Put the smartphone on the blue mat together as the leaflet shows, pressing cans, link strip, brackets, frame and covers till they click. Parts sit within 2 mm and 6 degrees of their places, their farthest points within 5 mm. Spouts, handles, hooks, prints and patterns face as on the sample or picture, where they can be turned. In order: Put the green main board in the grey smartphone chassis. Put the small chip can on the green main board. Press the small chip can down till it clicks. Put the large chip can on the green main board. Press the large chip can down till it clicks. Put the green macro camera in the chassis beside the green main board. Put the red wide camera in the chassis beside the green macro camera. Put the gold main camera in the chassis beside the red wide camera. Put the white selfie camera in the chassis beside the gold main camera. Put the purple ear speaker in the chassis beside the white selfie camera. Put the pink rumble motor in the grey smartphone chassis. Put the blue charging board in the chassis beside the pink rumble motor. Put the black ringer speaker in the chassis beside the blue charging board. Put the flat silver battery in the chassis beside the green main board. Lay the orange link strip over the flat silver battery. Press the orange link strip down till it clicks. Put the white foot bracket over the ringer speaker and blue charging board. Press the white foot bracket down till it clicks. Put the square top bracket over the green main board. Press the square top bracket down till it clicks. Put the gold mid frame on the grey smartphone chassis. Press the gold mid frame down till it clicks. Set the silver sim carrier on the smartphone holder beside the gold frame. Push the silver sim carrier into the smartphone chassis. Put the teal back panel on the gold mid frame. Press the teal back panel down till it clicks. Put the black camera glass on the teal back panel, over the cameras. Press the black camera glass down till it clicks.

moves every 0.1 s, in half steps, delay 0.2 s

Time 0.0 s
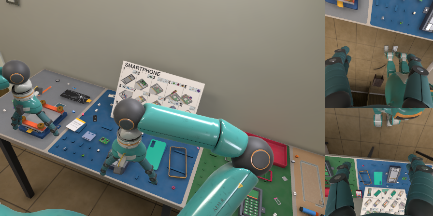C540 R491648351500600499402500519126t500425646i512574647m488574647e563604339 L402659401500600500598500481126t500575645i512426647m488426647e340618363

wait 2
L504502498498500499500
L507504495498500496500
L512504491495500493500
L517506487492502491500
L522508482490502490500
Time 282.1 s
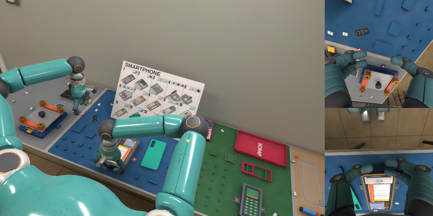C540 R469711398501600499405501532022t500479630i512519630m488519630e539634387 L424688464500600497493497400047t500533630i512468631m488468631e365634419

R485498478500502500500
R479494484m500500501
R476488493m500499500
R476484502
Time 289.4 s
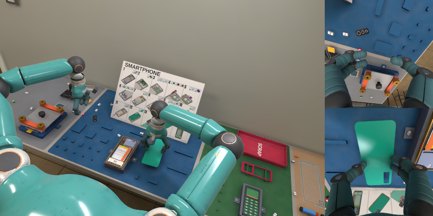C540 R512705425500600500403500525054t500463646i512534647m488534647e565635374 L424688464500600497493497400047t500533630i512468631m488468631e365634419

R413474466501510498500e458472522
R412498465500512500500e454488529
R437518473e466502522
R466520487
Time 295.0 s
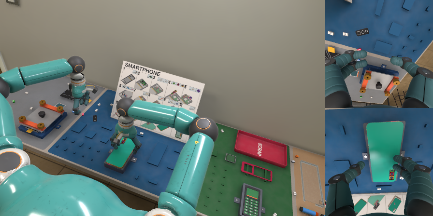C540 R486703418500600500406500533065t500458646i512541647m488541646e550633382 L424688464500600497493497400047t500533630i512468631m488468631e365634419

R501522498
R500520500
R502524501
R503530499
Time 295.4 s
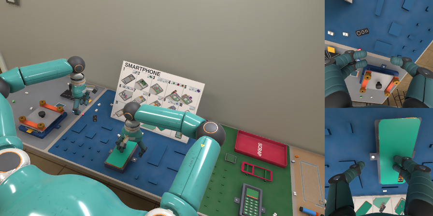C540 R487705418499600501406499533064t500458646i512539646m488539646e552634382 L424688464500600497493497400047t500533630i512468631m488468631e365634419

R503530499
Ri500503502m500503502
hold
Ri500503503
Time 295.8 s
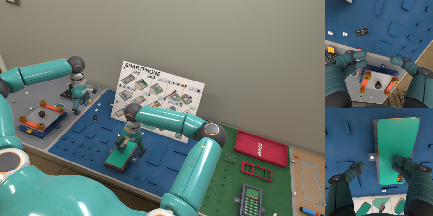C540 R487706418497600502406496533063t500458646i512539645m488539645e553635381 L424688464500600497493497400047t500533630i512468631m488468631e366634419

R503524499m500504503
R503516499i500504503
R503504499
R501486498i500504502m500504502
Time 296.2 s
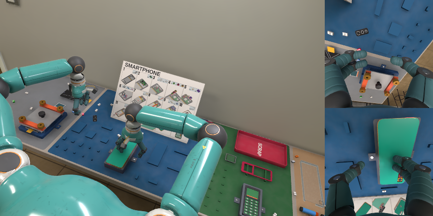C540 R487705418497600501406496533064t500458646i512540647m488539647e553635381 L424688464500600497493497400047t500533630i512468631m488468631e366634419

R500470500m500503501
R497464501i500500499m500500499e491474499
R500472500i500498498m500498498e492478498
R500486500i500497499
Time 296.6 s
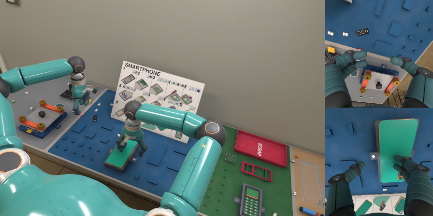C540 R487700418499600500406499533068t500458646i512543648m488543648e552632381 L424688464500600497493497400047t500533630i512468631m488468631e365634419

R500496500m500499499
Ri500499500m500499500
hold
R500502500
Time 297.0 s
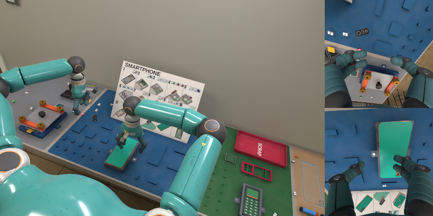C540 R487698418500600500406500533065t500458646i512540647m488541647e551630381 L424689464500600497493497400047t500533630i512468631m488468631e366634419

R498514499
R498524499
R498530499
R500530500
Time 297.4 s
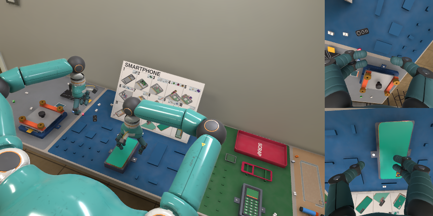C540 R487701417500600500406500533065t500458646i512540647m488540647e551632381 L424688464500600497493497400047t500533630i512468631m488468631e366634419

R500526500
R500520500
R500522500i500501500
R501528498m500502500
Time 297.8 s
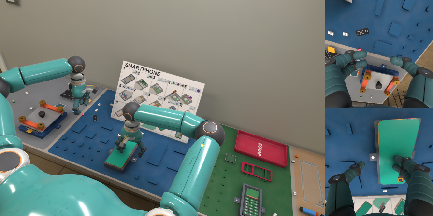C540 R487705417499600501406499533063t500458646i512539646m488539646e551634382 L424688464500600497493497400047t500533630i512468631m488468631e366634419

R503532499i500503501
R504536498
R504536498i500505502m500505502
hold
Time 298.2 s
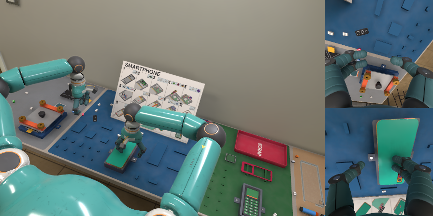C540 R486706418496600502406496533062t500458646i512537644m488537645e553635382 L424688464500600497493497400047t500533630i512468631m488468631e366634419

Ri500506503m500506503
Ri500507504m500507503
R504532498
R504524498i500508504m500508503
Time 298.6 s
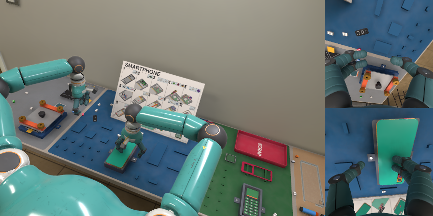C540 R487706418496600502406495533062t500458646i512538645m488538645e553636381 L424688464500600497493497400047t500533630i512468631m488468631e366634419

R504510498i500508503m500508503
R501492498i500508503m500508503e480482507
R498474499
R497464501i500502500m500502500
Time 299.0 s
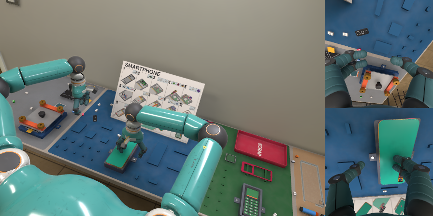C540 R487704417498600500406498533069t500458646i512545649m488545649e553634381 L424689464500600497493497400047t500533630i512468631m488468631e366634419

R500466500i500496498m500496498
R501482498i500495498m500495498
Rm500496498
Ri500498499
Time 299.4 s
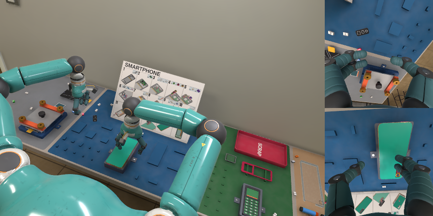C540 R487698417500600500406500533067t500458646i512542647m488542647e551631381 L424688464500600497493497400047t500533630i512468631m488468631e365634419

hold
R502502501500498500500
R506504497500486500500
R515508490500468500500
R528512484501442498500
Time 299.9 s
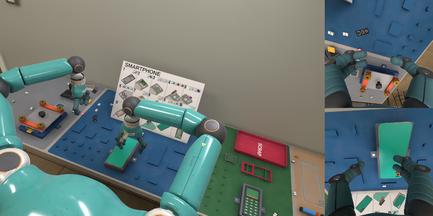C540 R487699417500600500405500532065t500458646i512540646m488540646e552631381 L424688464500600497493497400047t500533630i512468631m488468631e365634419

R540516479503420499500e540512479
R543520477500410500500e544514475
R542520476500412500500e539514476
R532514481501432498500
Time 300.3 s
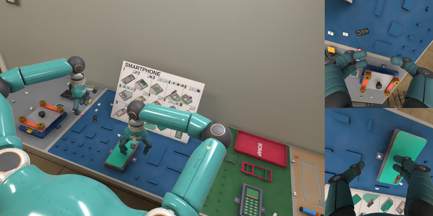C540 R494702413500600500401500484065t500458646i512540646m488540646e560634377 L424688464500600497493497400047t500533630i512468631m488468631e365634419

R520508489501456498500
R509504496500480500500
hold
hold
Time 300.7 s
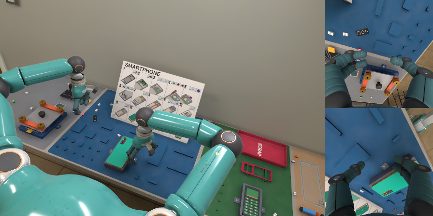C540 R500704410500600500418500442065t500458646i512540646m488540646e565636374 L424688464500600497493497400047t500533630i512468631m488468631e365634419

R498500499500500500500
R500498500 L500502500500502500500t500498500i500504500m500504500
R501488498 L504504505500512500500t500490500i500512500m500512500
R506474497 L508508509500528500500i500512500m500512500
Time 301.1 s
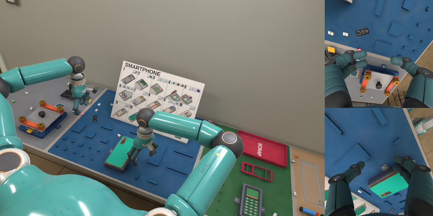C540 R500704410500600500419500442065t500458646i512540646m488540646e565636374 L424688464500600497493497400046t500532630i512469631m488469631e365634419

R523460488500504500500 L515516518501550498500t500494500i500507500m500507500
R545452478500508500500 L522524526501570498500t500498500i500505500m500505500
R562454469500510500500 L526526531501584498500e533514519
R571460465498512499500 L526528531501588498500t500498500e533510519
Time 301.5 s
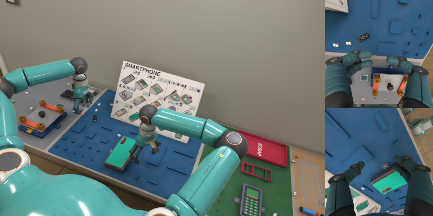C540 R507695406500600501416500445065t500458646i512540646m488540646e569632369 L428693469499600498451498413026t500524630i512480631m488480631e369637422

R571464465498512499500 L523528529501588498500t500496500
R566470466500510500500 L520528525501586498500t500500499
R549478475500508500500e529488450 L520532525501572498500t500499498i500502499m500502499
R530486485498506499500e515488470 L519538523500554500500t500498500i500501500m500500499
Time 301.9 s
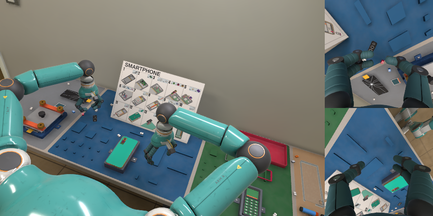C540 R522687399499600501412500453065t500458646i512540646m488540646e580628354 L433699475500600500408500460023t500522630i512482631m488482631e376640425

R513494494 L510538515500530500500t500498499i500501499m500502499
L503534506t500498500i500499500m500499500
L502518501t500499500
L500506500500500500500
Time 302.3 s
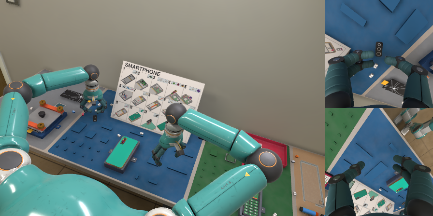C540 R525686397500600500411500454065t500458646i512540646m488540646e582627350 L435706478500600500402500478020t500520629i512483630m488483630e380644427

hold
hold
L499512497
L499526497
L500538500
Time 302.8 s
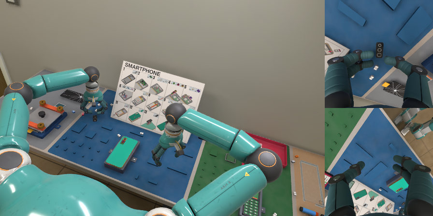C540 R524686397500600500411500454065t500458646i512540646m488540646e582627351 L435707478500600500402500478020t500519629i512482630m488482630e380645427

L500540500
L498532499
L500520500
hold
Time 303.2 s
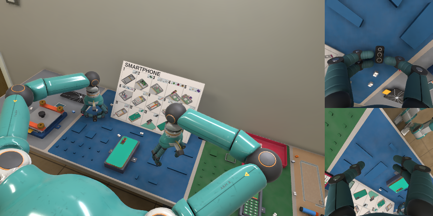C540 R524686397500600500411500454065t500458646i512540646m488540646e582627351 L435715478500600500402500478020t500519629i512482630m488482630e380649428

Lm500500501
hold
Li500499501
Lt500496500i500503501m500503501
Lt500495500i500504501m500504501
L498502499i500504501m500504501
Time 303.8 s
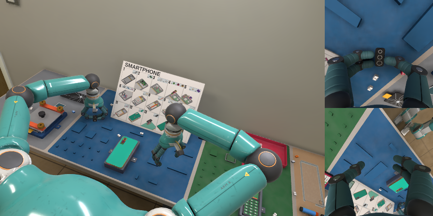C540 R524686397500600500411500454065t500458646i512540646m488540646e582627351 L435716478500600500402500478019t500519629i512483630m488483630e380649428

L498502499t500496500i500505500m500505500
Lt500500499i500501499m500501499
Lt500498498i500502499m500502499
Li500502498m500502498
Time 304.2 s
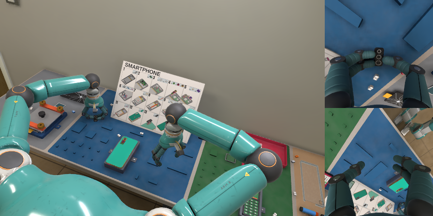C540 R524686397500600500411500454065t500458646i512540646m488540646e582627351 L435716478500600500402500478014t500516630i512485631m488485631e380649428

Lt500497498i500503499
L498500499
L498498499
L498494499
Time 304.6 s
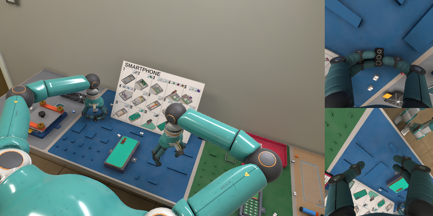C540 R524686397500600500411500454065t500458646i512540646m488540646e582627351 L435716478500600500402500478014t500516629i512485630m488485630e380649428

L500486500
L502482501
L500482500
L499482502
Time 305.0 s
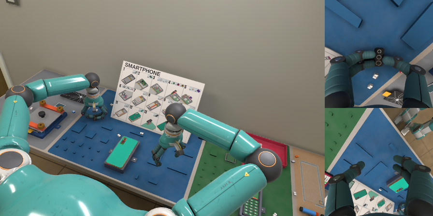C540 R524686397500600500411500454065t500458646i512540646m488540646e582627351 L435713478500600500402500478014t500516629i512485630m488485630e380648428

hold
L500496500
hold
L500500500
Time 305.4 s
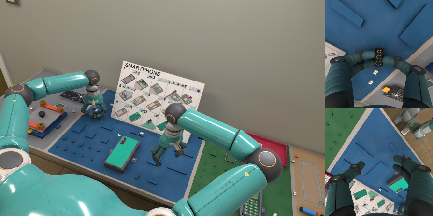C540 R524686397500600500411500454065t500458646i512540646m488540646e582627351 L435711478500600500402500478014t500516629i512485630m488485630e379647428

L500498500
L500486500
L504472498
L517456482500506500500
L534448464500512500500e502468497
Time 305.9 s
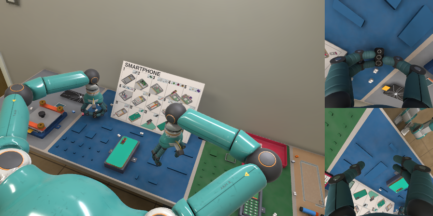C540 R524686397500600500411500454065t500458646i512540646m488540646e582627351 L435706477500600500402500479014t500516629i512485630m488485630e379646427

L550462448500520500500
L562486436500526500500
L568498430498526499500
L569500429498526499500
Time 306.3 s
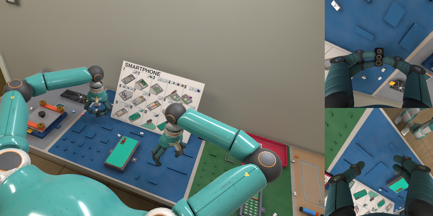C540 R524686397500600500411500454065t500458646i512540646m488540646e582627351 L445700467500600501400500493014t500516629i512485630m488485630e381642428

L569500429498526499500
L568500430498526499500e537494508
L565500431500526500500
L566500429500526500500
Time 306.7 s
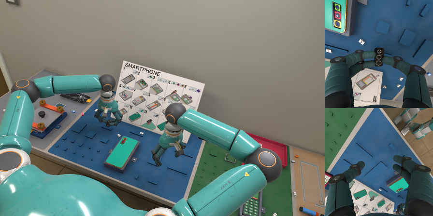C540 R524686397500600500411500454065t500458646i512540646m488540646e582627351 L462700449500600500401500515014t500516629i512485630m488485630e388641429

L565508431498526499500
L558514439498524499500
L538522462498516499500
L516526484
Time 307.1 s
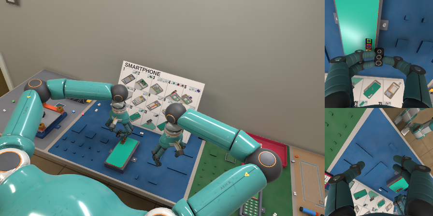C540 R524686397500600500411500454065t500458646i512540646m488540646e582627351 L475702435500600500406500533014t500516629i512485630m488485630e399643431

L503518495
hold
hold
L500502504
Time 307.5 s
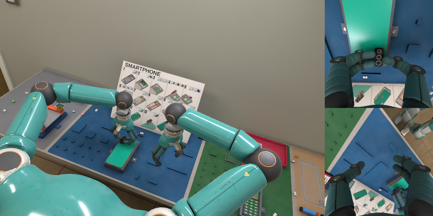C540 R524686397500600500411500454065t500458646i512540646m488540646e582627351 L476705434500600499406500534014t500516629i512485630m488485630e401645432

L500504504499500497500
L499506502
L499506502
L500504500
L500502500
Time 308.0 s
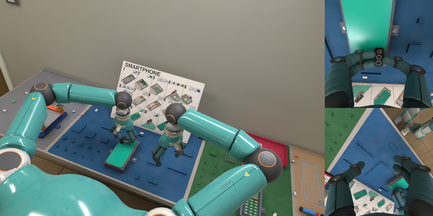C540 R524686397500600500411500454065t500458646i512540646m488540646e582627351 L476706435501600499406502534014t500516629i512485630m488485630e400645432

hold
hold
Lt500498499i500502499m500502500
Lt500499500i500501500m500501500
Lt500501500i500499500m500499500
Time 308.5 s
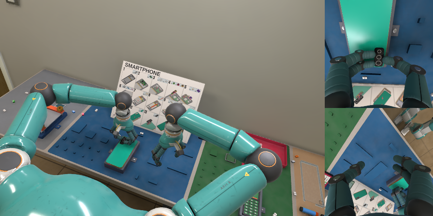C540 R524686397500600500411500454065t500458646i512540646m488540646e582627351 L476707435501600499406502534014t500516629i512485630m488485630e400646432

Lt500502500i500498500m500497500
Lt500504500i500496500m500496500
Lm500497500
hold
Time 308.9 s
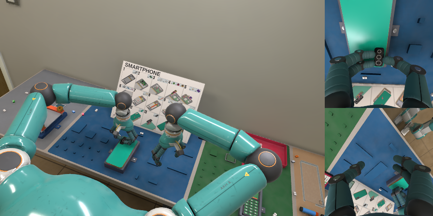C540 R524686397500600500411500454065t500458646i512540646m488540646e582627351 L476707435501600499406502534016t500517629i512484631m488483630e400646432

hold
hold
L500496500
L500492500
L500488500
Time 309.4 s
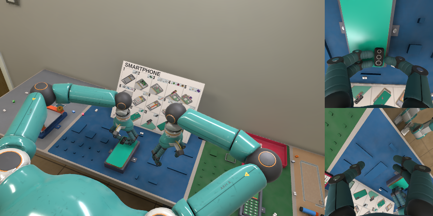C540 R524686397500600500411500454065t500458646i512540646m488540646e582627351 L476706435501600499406502534022t500520629i512481631m488481630e400646432

L500484500
hold
hold
L500500500
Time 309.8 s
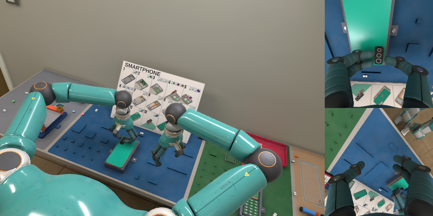C540 R524686397500600500411500454065t500458646i512540646m488540646e582627351 L476704435501600499406502534022t500520629i512481631m488481630e400644431

hold
L500500500
L495500501501500505500
L488500505505502512500e510484499
L483504506507502516500e514486499
